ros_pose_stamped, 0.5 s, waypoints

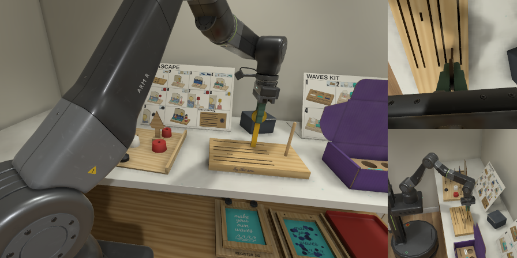R 554 -391 138, 0 0 -100, 100 1 0, 5. Base. Camera -99 -218 377, 91 7 -41, 10 -99 5
pose: {position: {x: 0.5544, y: -0.3907, z: 0.1382}, orientation: {x: 0.702, y: 0.712, z: -0.002, w: 0.000}}
gripper: {position: 0.0047}
base: {forward: 0.0000, left: 0.0000, turn_left: 0.000}

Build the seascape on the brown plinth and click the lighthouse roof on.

pose: {position: {x: 0.5549, y: -0.3911, z: 0.1310}, orientation: {x: 0.702, y: 0.712, z: -0.002, w: 0.000}}
gripper: {position: 0.0002}
